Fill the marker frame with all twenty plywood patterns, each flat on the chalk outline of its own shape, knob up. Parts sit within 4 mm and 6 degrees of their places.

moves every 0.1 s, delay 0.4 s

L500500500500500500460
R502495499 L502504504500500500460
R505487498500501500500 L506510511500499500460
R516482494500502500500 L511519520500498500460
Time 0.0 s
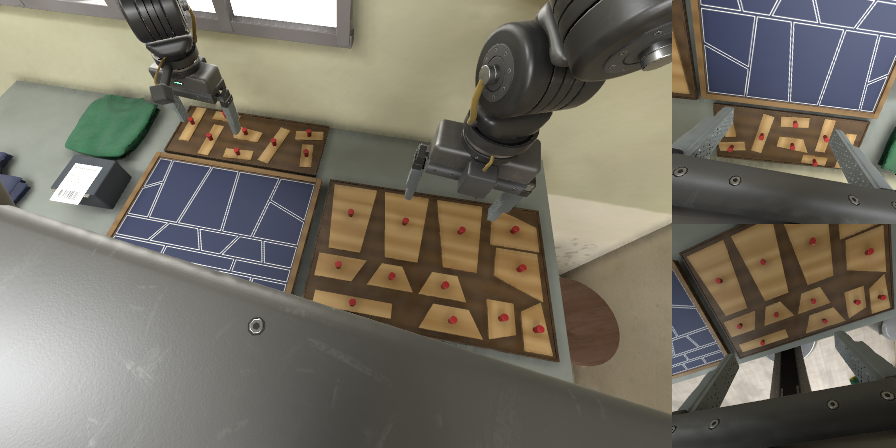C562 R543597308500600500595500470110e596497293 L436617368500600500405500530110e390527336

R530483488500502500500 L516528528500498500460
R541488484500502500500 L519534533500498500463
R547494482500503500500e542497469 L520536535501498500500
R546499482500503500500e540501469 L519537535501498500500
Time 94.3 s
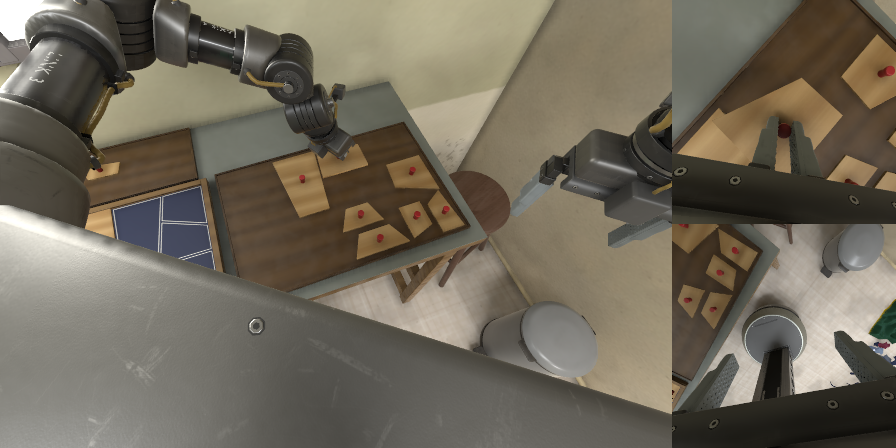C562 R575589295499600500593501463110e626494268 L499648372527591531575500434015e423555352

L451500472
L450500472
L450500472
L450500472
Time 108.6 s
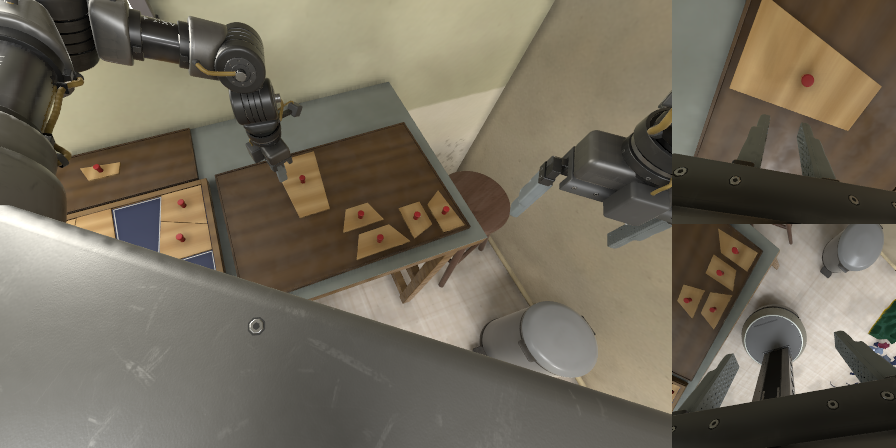C562 R575589295500600500593500463110e626494268 L471652364502600501556500417033e418554351

hold
L500500500
hold
hold
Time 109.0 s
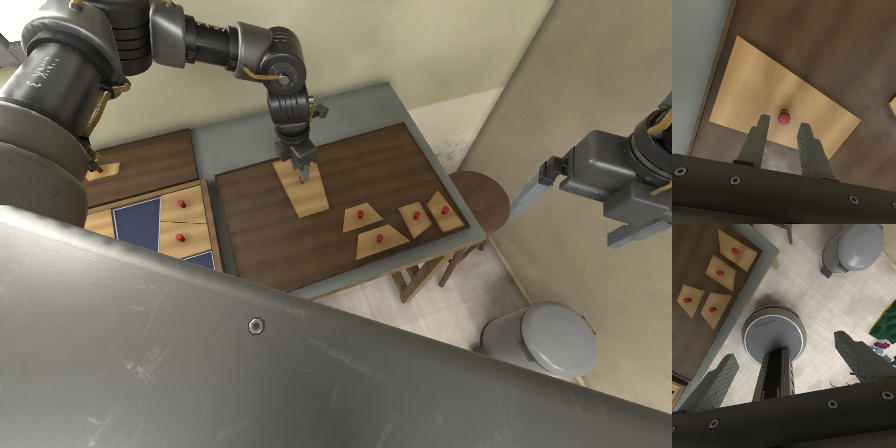C562 R575589295500600500593501463110e626494268 L480656366500600500556500417033e428557352

hold
L499508500
L499516500500500500494
L500518500
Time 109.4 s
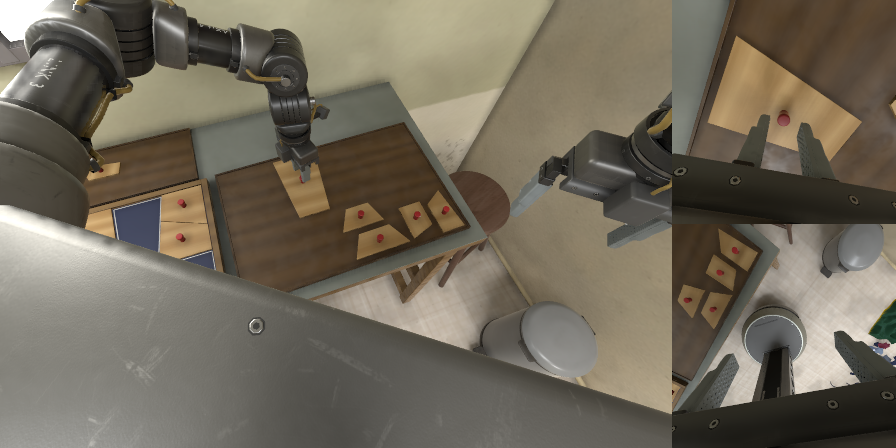C562 R575589295500600500593501463110e626494268 L480656366500600500556500417033e428558352

L501515500500500500478
L500508500
hold
L499502499
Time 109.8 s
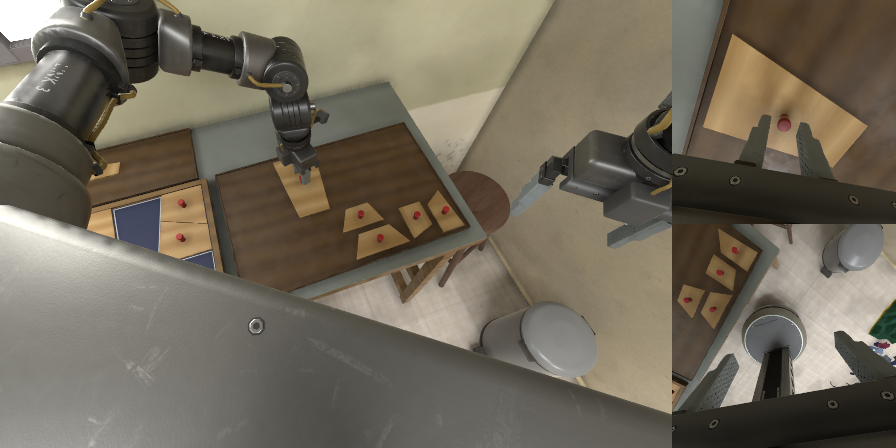C562 R575589295500600500593500463110e626494268 L480661366500600500556500417026e429560352

L499502499499500500494
hold
hold
hold
hold
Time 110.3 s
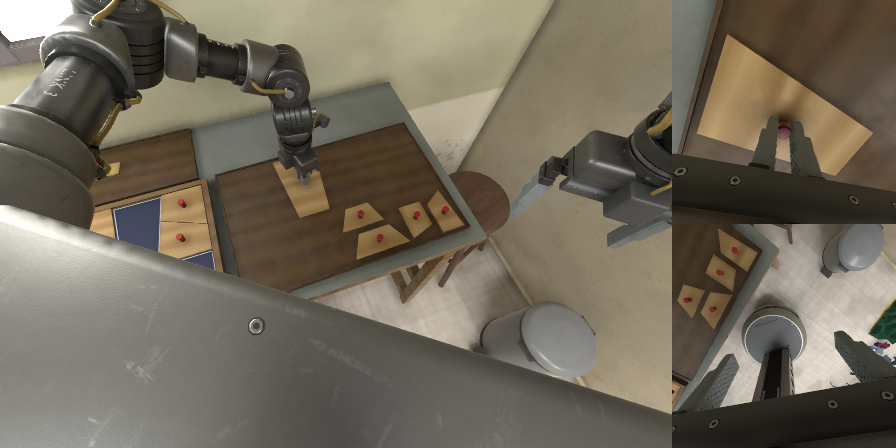C562 R575589295500600500593501463110e626494268 L480663366500600501556500417015e430562352

L499491499e499490501
L497479498
L486468495
L472466489
L459476484
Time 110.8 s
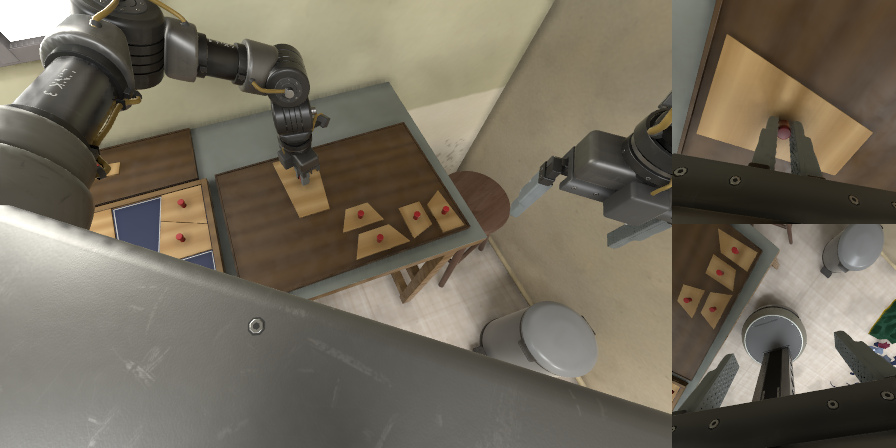C562 R575589295500600500593501463110e626494268 L480663366500600500556500417015e430561352

L450489480
L445497479
L446499479
L446500478
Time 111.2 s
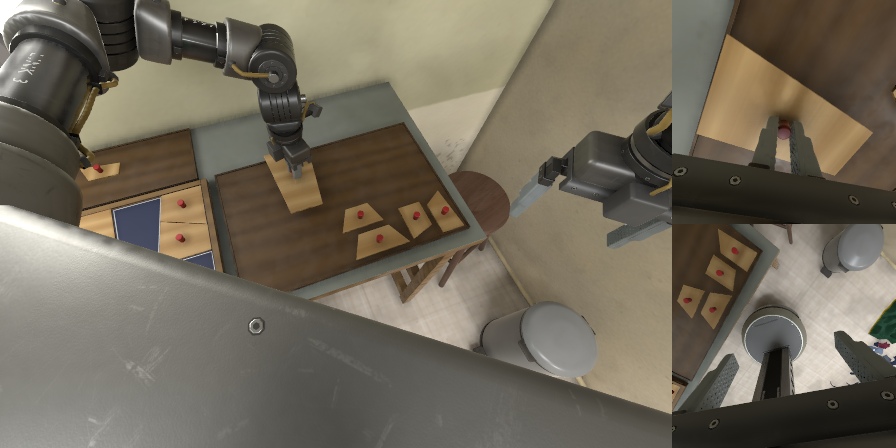C562 R575589295499600500593501463110e626494268 L472650363500600500556500417015e417552351

L447500478
L447500479500501500500e451495468
L446500479e454497464
L446500479e454500459
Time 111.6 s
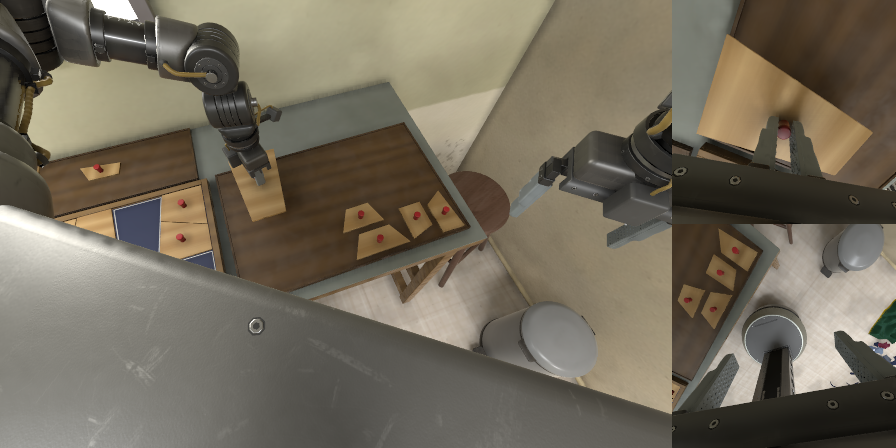C562 R575589295499600500593501463110e626494268 L450649354500600500556500417015e395552341

L446500479e455500455
L447499479
L447499478
L446500478
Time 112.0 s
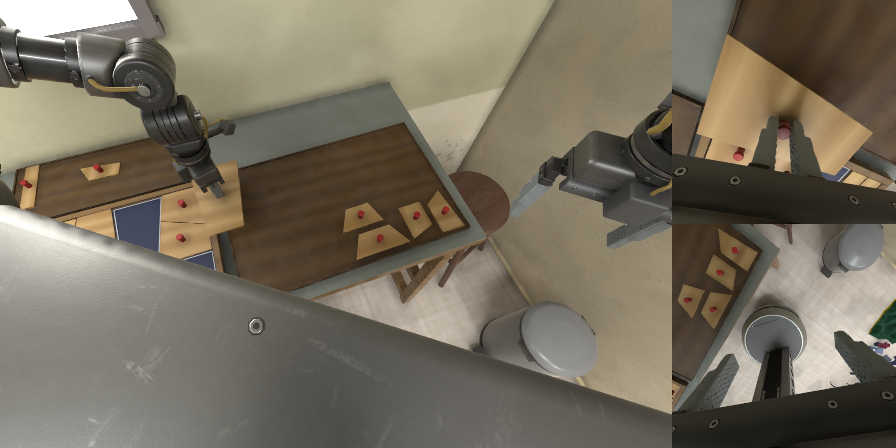C562 R575589295499600500593501463110e626495268 L427649345500600500555500416015e374551326

L447502479
L452509481
L459517484
L474522490
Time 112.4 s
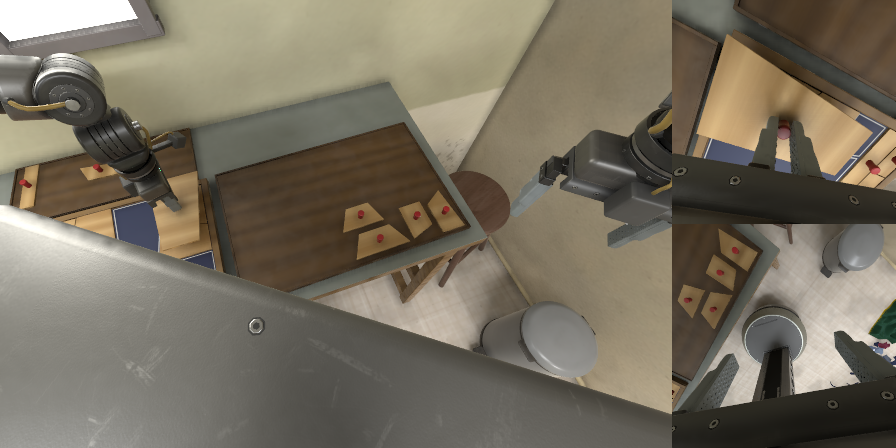C562 R575589295499600500593501463110e626494268 L407649338501600500555500416015e361551310

L490521496
L499513500
hold
hold
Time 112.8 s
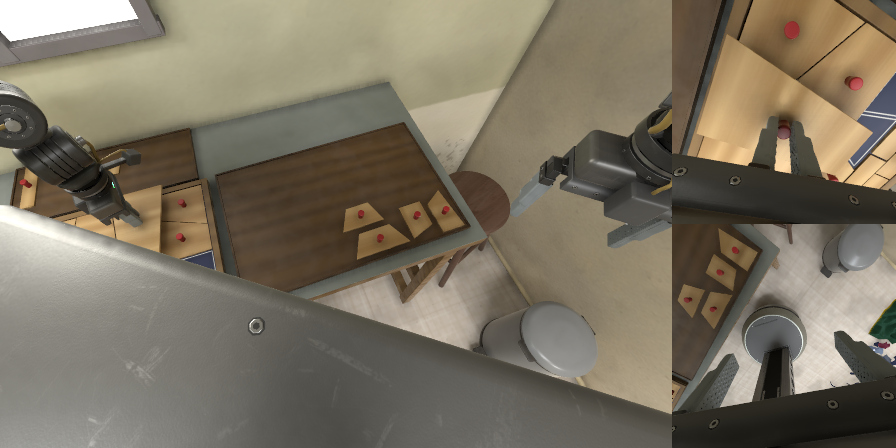C562 R575589295500600500593501463110e626494268 L387653330501600500555499416015e352552292

hold
hold
hold
L500501500
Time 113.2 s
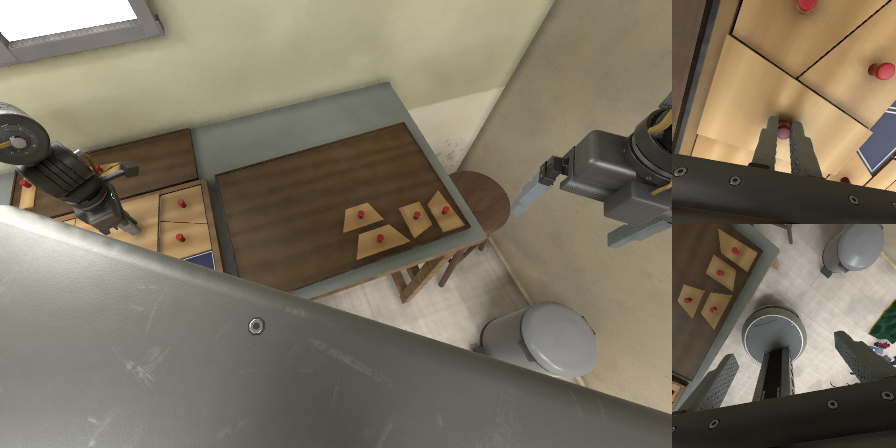C562 R575589295500600500593500463110e626494267 L384658329500600500555500416015e352553291

L500502499
L500504499
L500505500
L500505500
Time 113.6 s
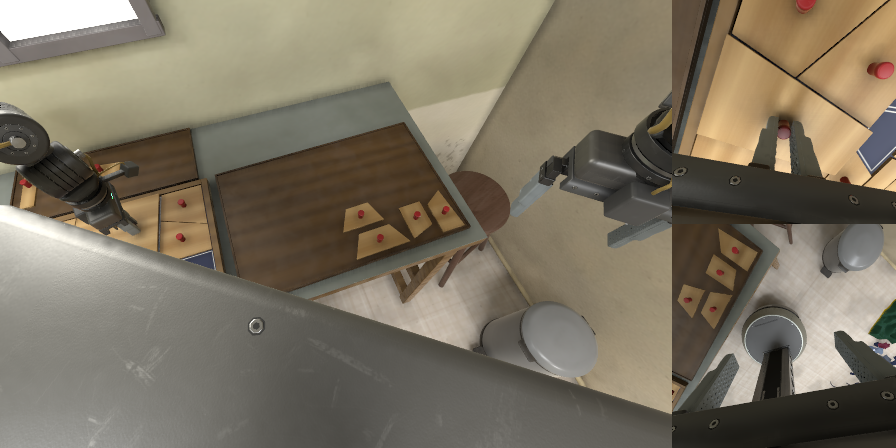C562 R575589295500600500593500463110e626494268 L384658329500600500555500416015e352553292

L500503500500501500511
L500501500
L500500500500500500500
hold
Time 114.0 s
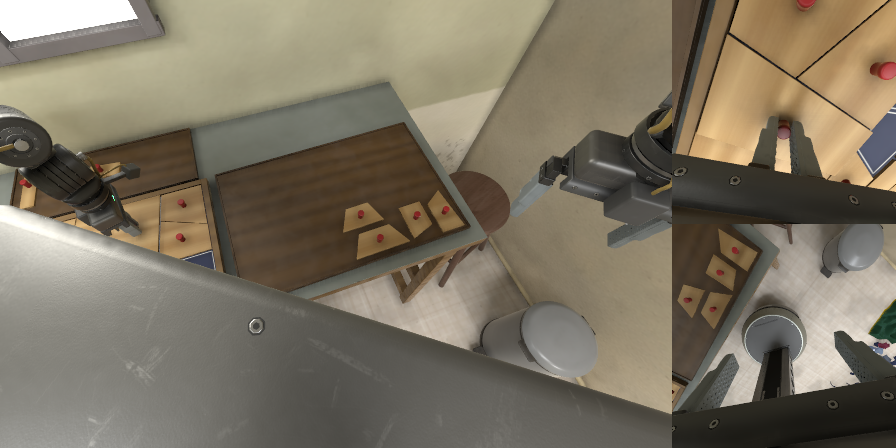C562 R575589295500600500593500463110e626494268 L384660329500600500555500417015e352553293

L500500500
hold
hold
L500489501
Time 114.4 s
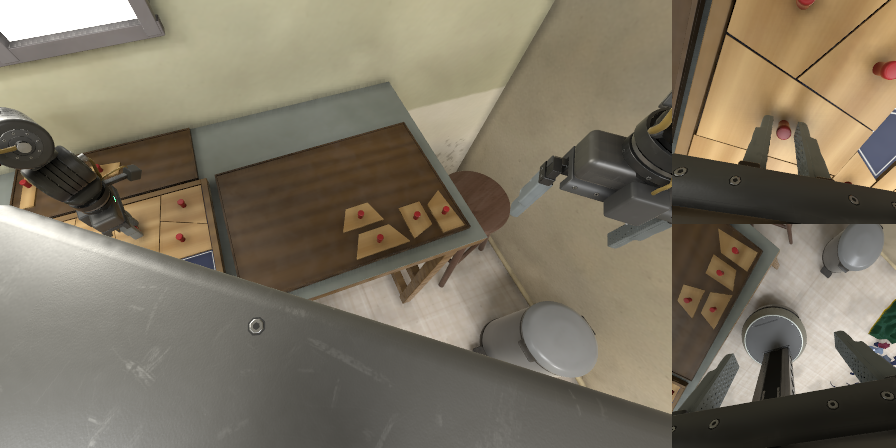C562 R575589295500600500593500463110e626494268 L384661329500600500555500416026e352553293

L497478504
L485475516501500498500
L473480530502500496507
L465489540503499496500
L463497544503499496500
L463500545503500496500
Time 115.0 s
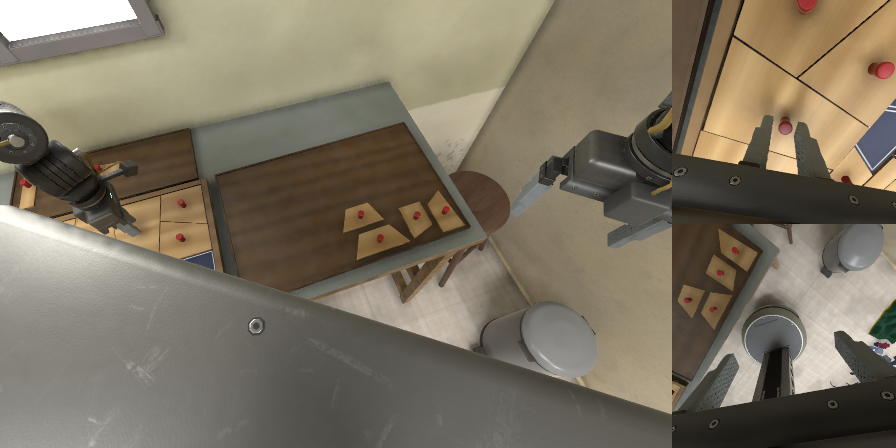C562 R575589295500600500593500463110e626494268 L384657329500600500555500416026e351553291

L463500544503500496500
L463499544504499496500
L463500543504499496500
L464503542503500496500e525505544
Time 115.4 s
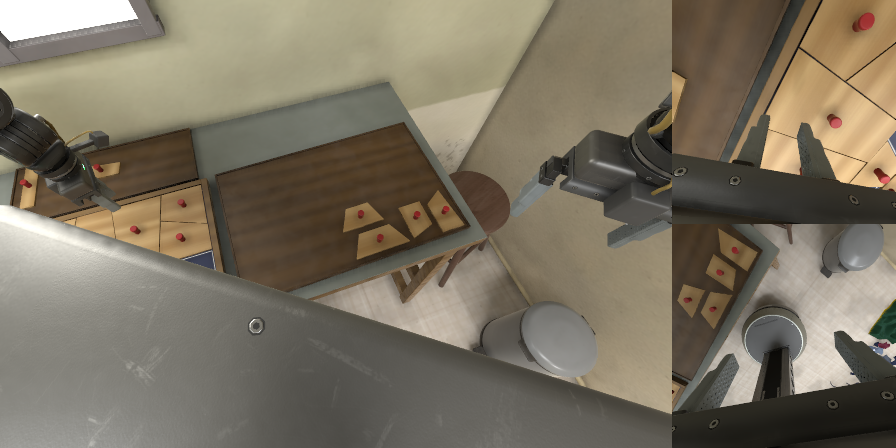C562 R575589295500600500593500463110e626494268 L369651347507600504555499417033e353552293

L467507538503500497500e529511546
L476510529503500499500
L487515515502500499500
L495510506
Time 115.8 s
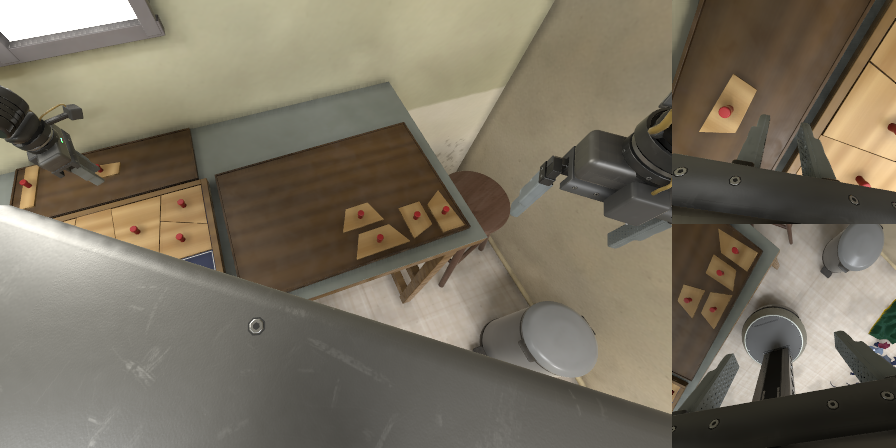C562 R575589295500600500593501463110e626494268 L354651365514599509556499417033e360554309

L498504501
hold
hold
hold
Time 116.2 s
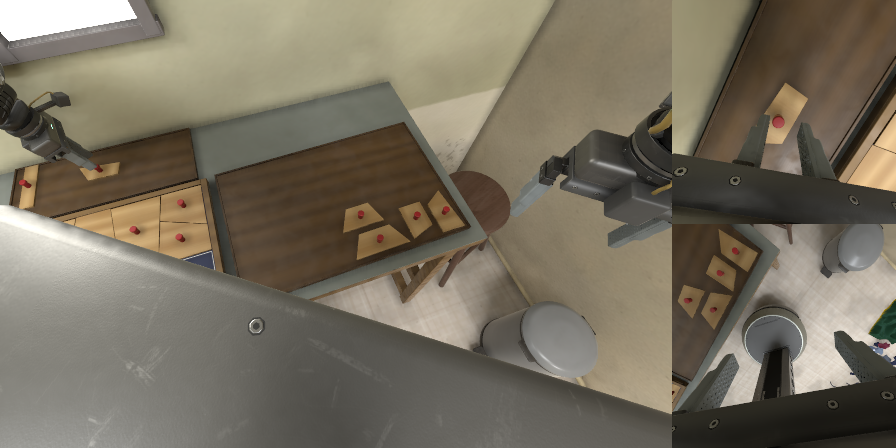C562 R575589295500600500593500463110e626494267 L345656375518598511556499417033e369560319

hold
L500507500
L500514500500499500494
L500517500
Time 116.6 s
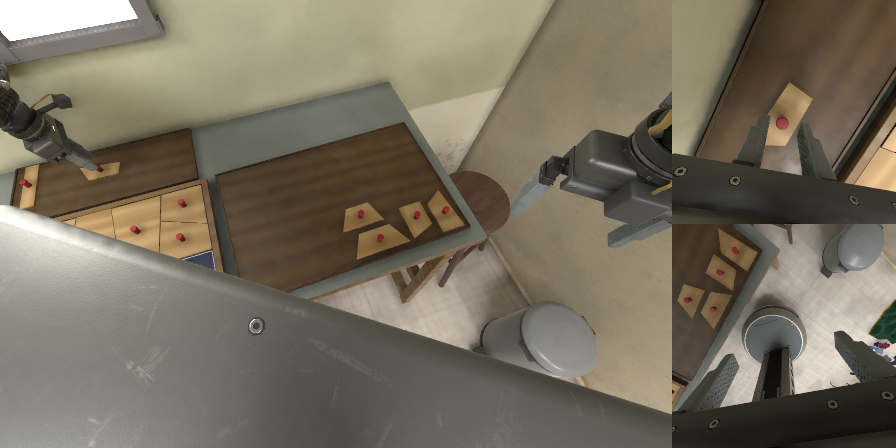C562 R575589295500600500593501463110e626494268 L345656375517598512556500417033e369560320

L500515501500500500477
hold
hold
hold
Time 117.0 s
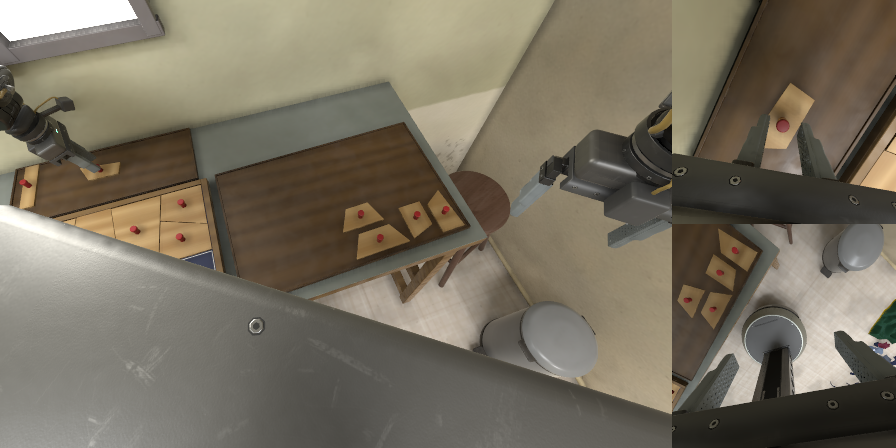C562 R575589295500600500593501463110e626494268 L345660376518598512556500417027e370564321

L500501499500500500494
hold
hold
L500491499
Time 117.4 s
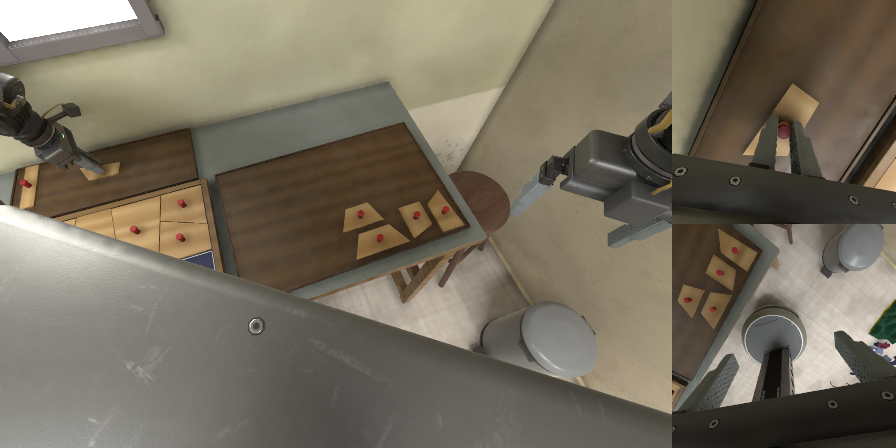C562 R575589295500600500593501463110e626494268 L345663376517598512556500417015e371566321

L499480498500498500500
L495470490500487500500
L490466480500476500500
L484474468500469500500
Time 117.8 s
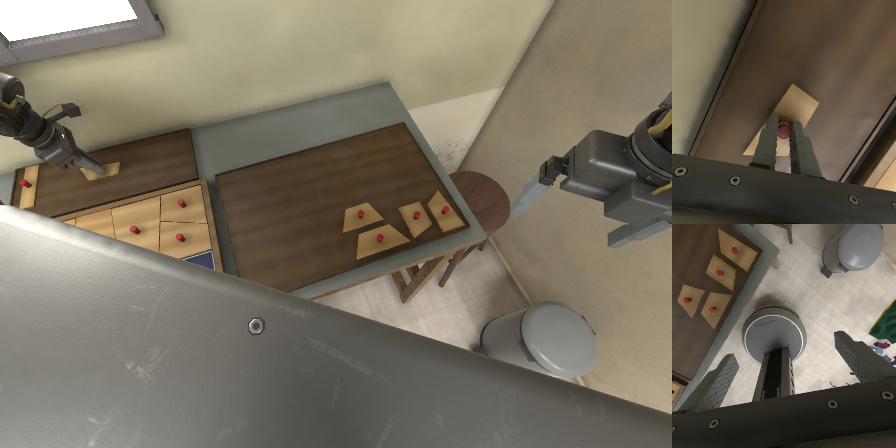C562 R575589295500600500593501463110e626494268 L345663376517598512556500417015e371565321

L480486459500467500500
L477495455500466499500
L477499455500467499500
L477500454499467499500
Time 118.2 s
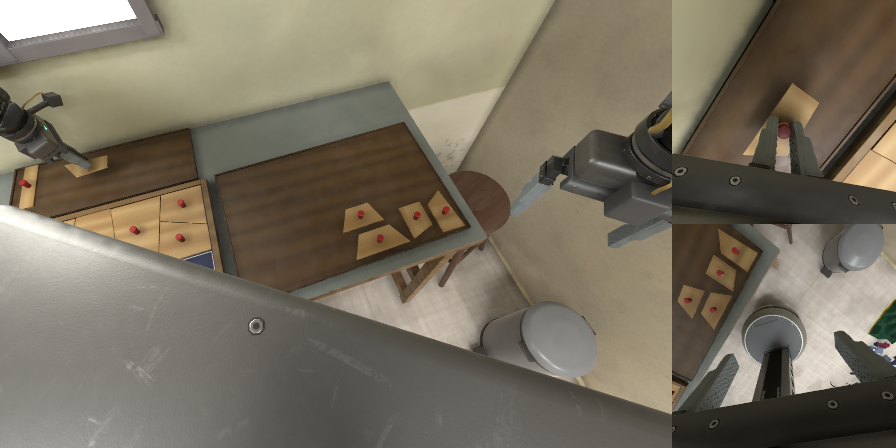C562 R575589295499600500593500463110e626494267 L342650370514598516574501432015e358554306

L477499454500467500500
L477499453500466500500e490500454
L477500454500467500500e493503457
L477502454500466500500e495502461
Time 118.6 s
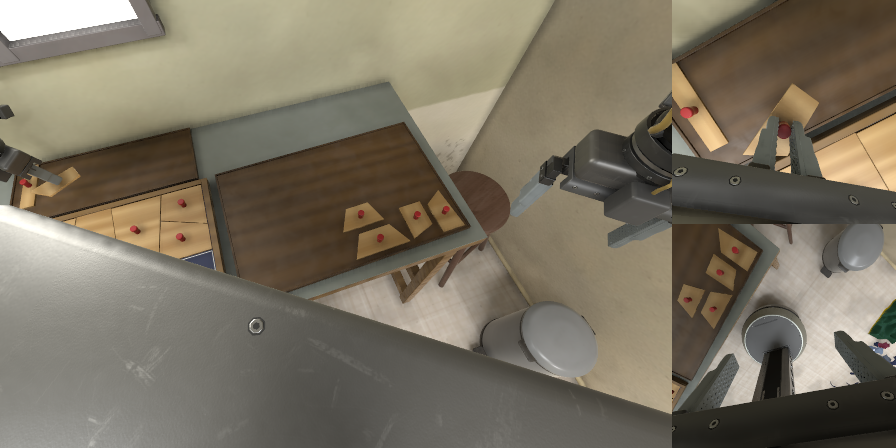C562 R575589295500600500593500463110e626494268 L333649352505598520597500475015e349551284

L477504455499467500500e498503466
L480510461500469500500
L484518468500472500500
L490521480500481500500
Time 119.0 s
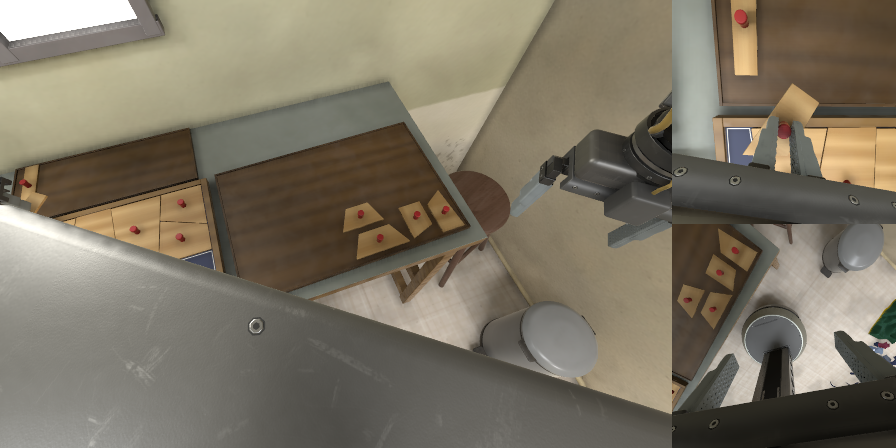C562 R575589295500600500593501463110e626494268 L324648335496598521598500518015e346551270

L496519493500491500500
L500512499
L501503501
hold
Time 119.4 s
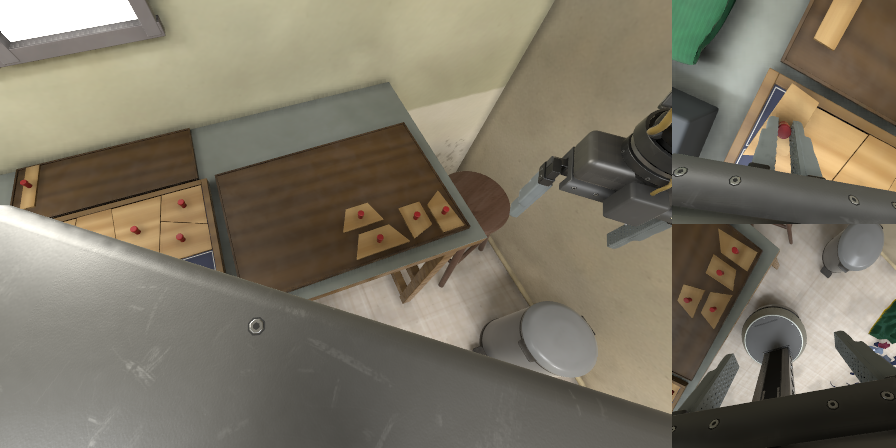C562 R575589295500600500593501463110e626494268 L315654317487598516578500562015e346554258

hold
hold
hold
L500502500
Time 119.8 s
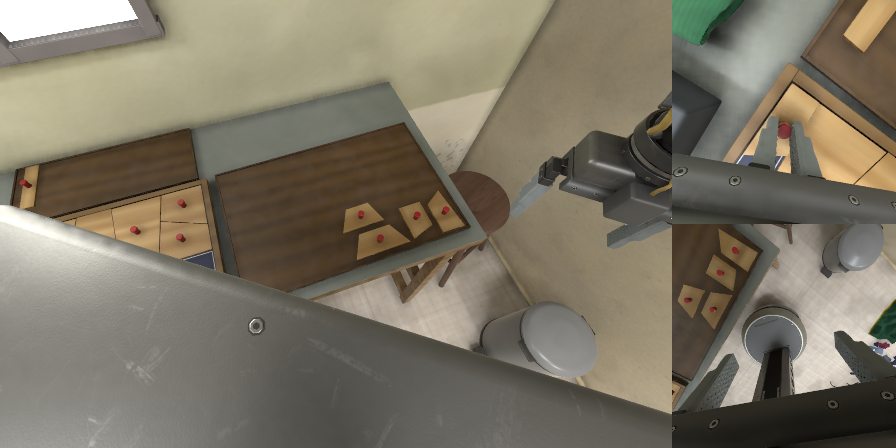C562 R575589295500600500593500463110e626494268 L314658316487598516575500566015e346555259

L500504500
L500505500
L500505500
L500505500
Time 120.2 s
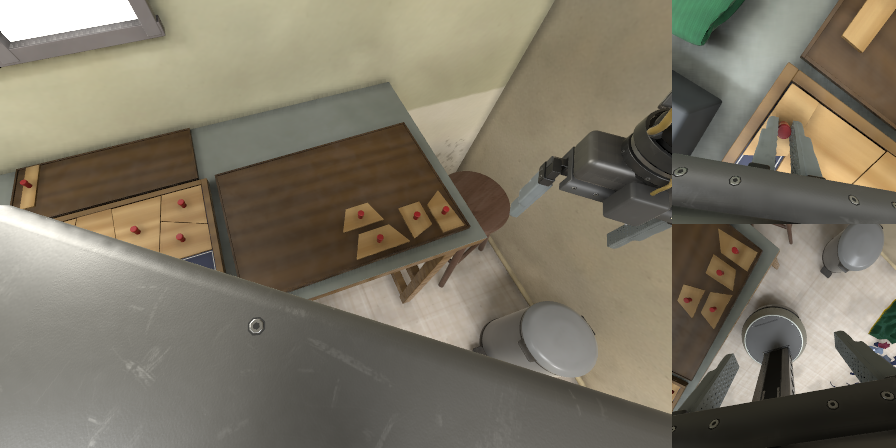C562 R575589295500600500593500463110e626494268 L314658316487598516575500566015e346555259

L500503501500499500511
hold
L501501500500500500500
hold
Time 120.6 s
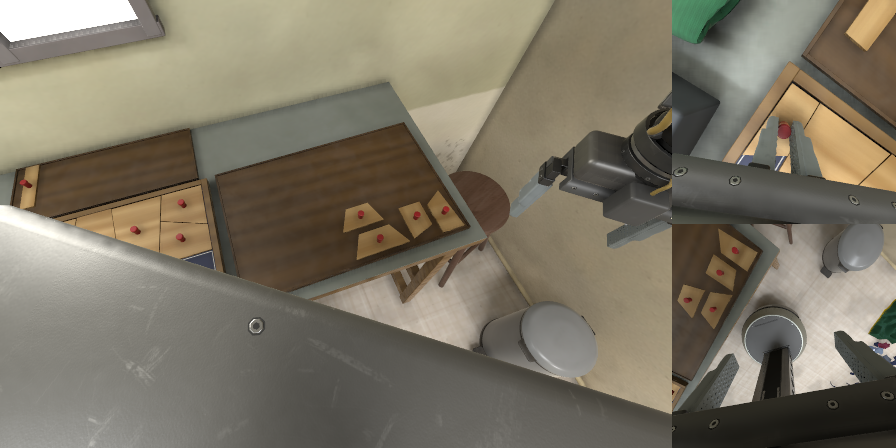C562 R575589295500600500593500463110e626494268 L314660316487598516575500566015e346556260

hold
hold
L499488501e500499494
L498477505501501501500
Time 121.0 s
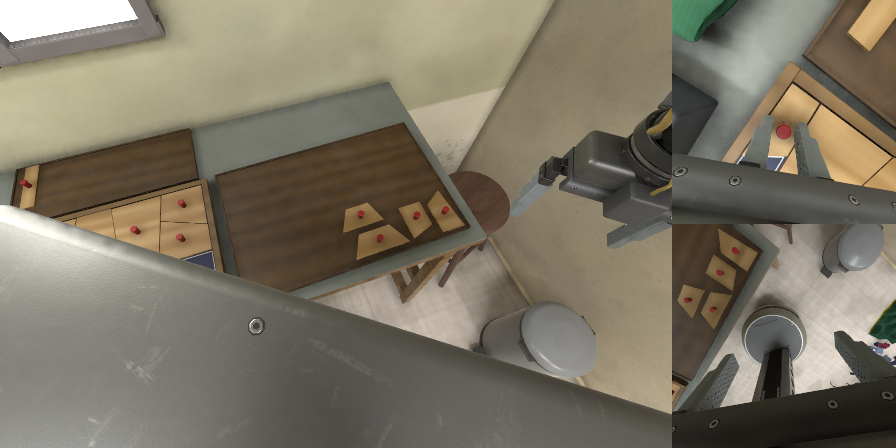C562 R575589295500600500593500463110e626494268 L314661316487598516575500566026e346556261

L494476520502502502500
L490481539504503503507
L487489552505504504500
L485495556505504505500
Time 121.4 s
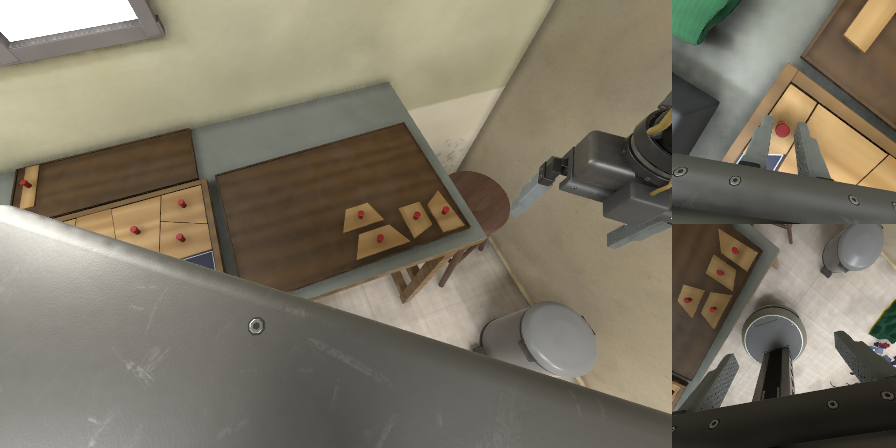C562 R575589295500600500593500463110e626494268 L314657317486598516575500566026e346555259

L484498557505504505500
L484499556505504504500
L485501553505504504500
L487505549505503504500e520508552
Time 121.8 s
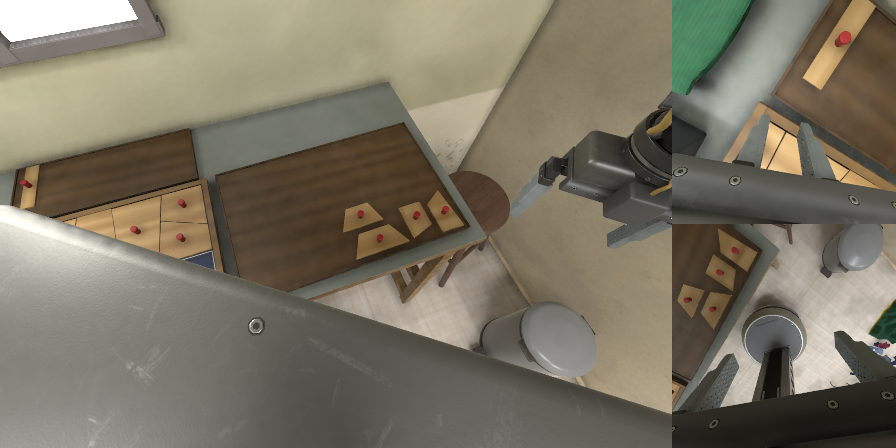C562 R575589295500600500593500463110e626494268 L309651336482596523579500562033e347554273

L491512535504502504500e517515537
L495516519503502503500e511517520
L497511506
hold
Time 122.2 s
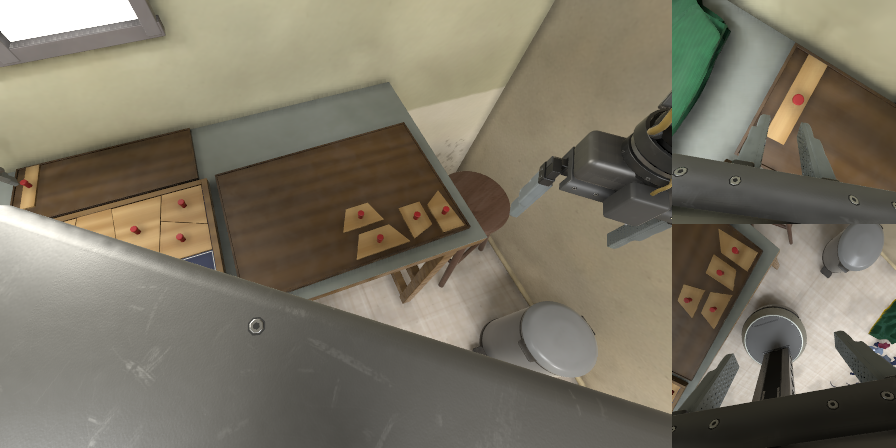C562 R575589295500600500593501463110e626494268 L303652359479593531582500557033e353555296

hold
hold
L501508500
L501515500500500500494
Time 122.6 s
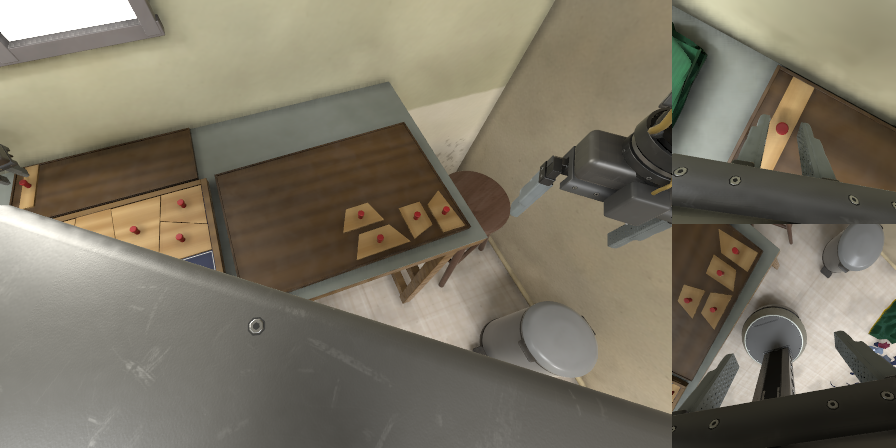C562 R575589295500600500593500463110e626494268 L302656364477592533583500556033e357559302

L500517500
L499514499500500500481
L500508499
hold
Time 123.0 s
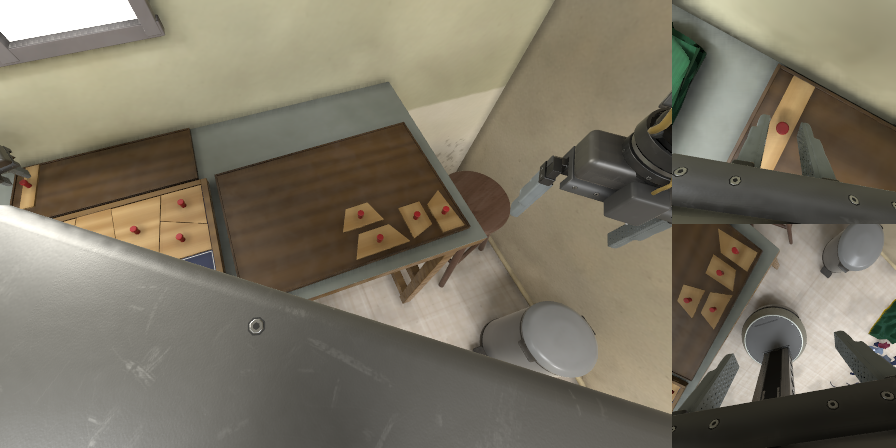C562 R575589295500600500593501463110e626494268 L302658364477591534583500556033e357560302

L501501500
L500501500500500500494
hold
hold
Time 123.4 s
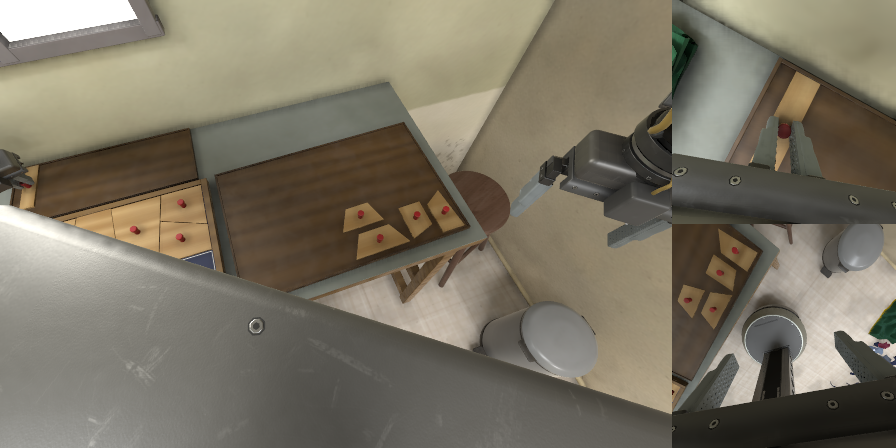C562 R575589295499600500593501463110e626494268 L301662364477591534583500556014e358564304

L500489500
L501477498500498500500
L505468485500489500500
L512467470500481499500
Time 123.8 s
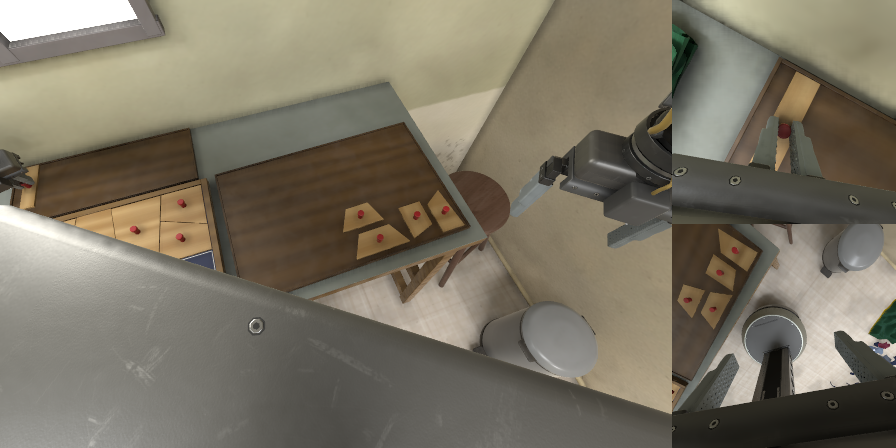C562 R575589295500600500593501463110e626494268 L301662364477591534583500556014e358564304

L519476457500478499500
L523488449500477499500
L523497447499477500500
L523500446499476500500
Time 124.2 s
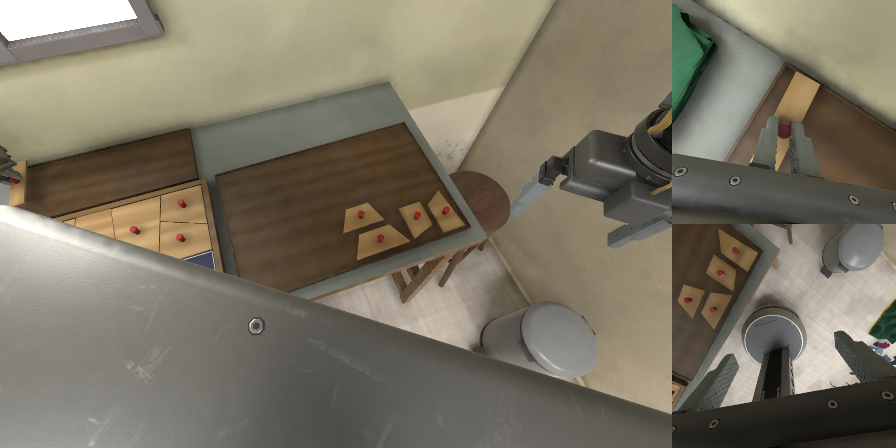C562 R575589295500600500593500463110e626494267 L304651358472591531574500567014e352554292

L524501445499476499500e495495465
L524501444500476499500e497497466
L524500445500476499500e497499470
L524501444500476500500
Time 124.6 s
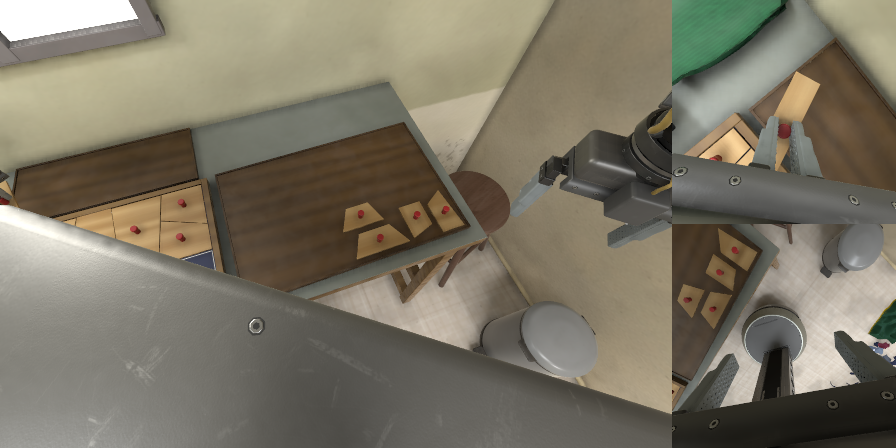C562 R575589295500600500593500463110e626494268 L312648340465591522552500586014e347550277

L523501445499476500500
L524501444499475499500
L524500444499475499500e501498479
L524500444499475500500
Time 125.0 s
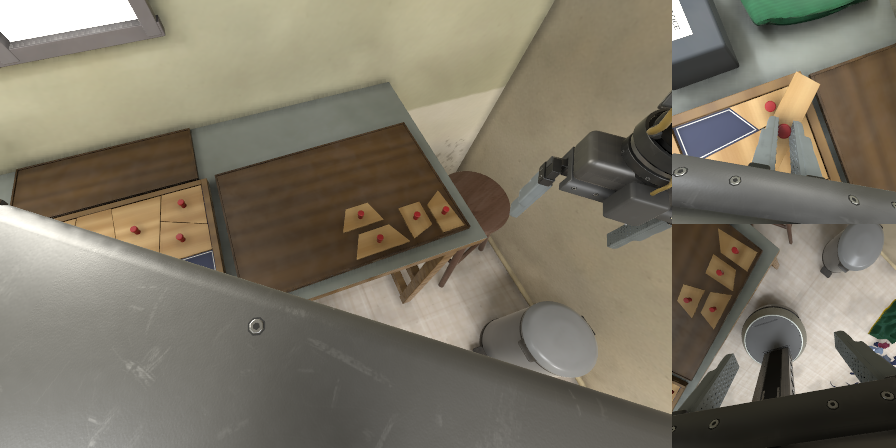C562 R575589295500600500593500463110e626494268 L323648314460591507516499599014e346548259

L524501445499476500500
L523503445500476500500e502490486
L523510449500476499500e501490494
L520517456499478499500
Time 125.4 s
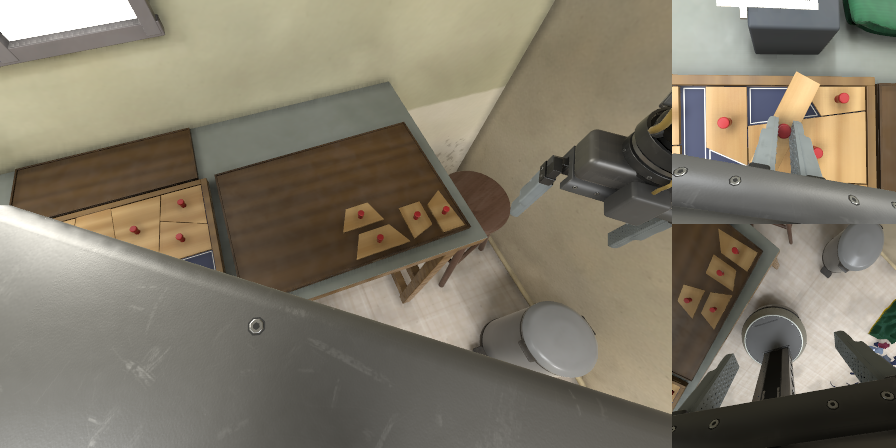C562 R575589295500600500593500463110e626494268 L333648291460591493481499598014e346546250

L512521472499485499500
L504521489500492500500
L500513498500497500500
hold
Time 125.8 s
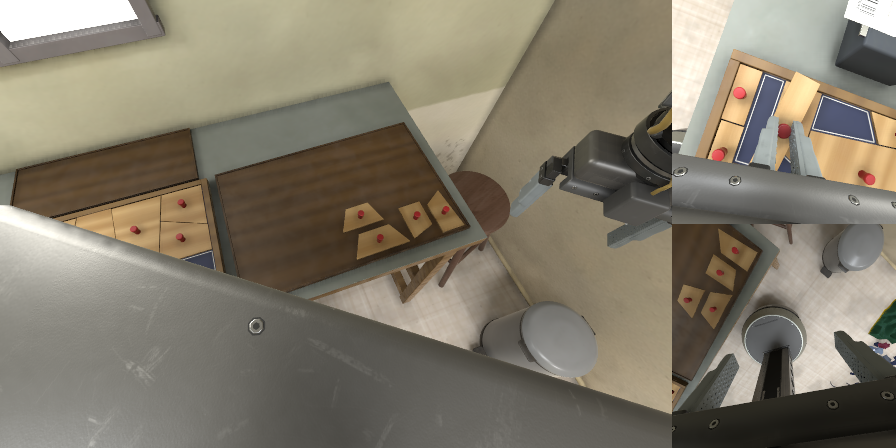C562 R575589295500600500593501463110e626494268 L341651272464591482453499588014e346544247

hold
hold
hold
hold
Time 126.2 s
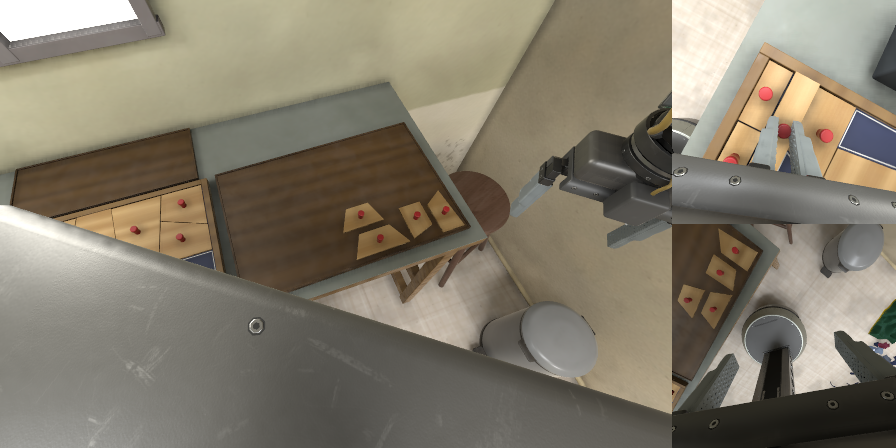C562 R575589295500600500593500463110e626494268 L343658267466591477444500583014e346546250

L500502500
L500503499
L500505499
L500505500
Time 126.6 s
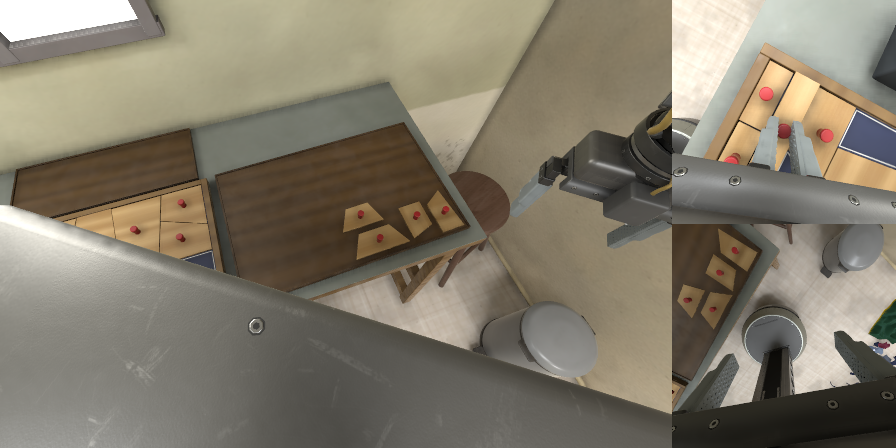C562 R575589295500600500593501463110e626494268 L343658267466591478444500583014e346546250

L501505500
L501503501500500500511
hold
L500500500
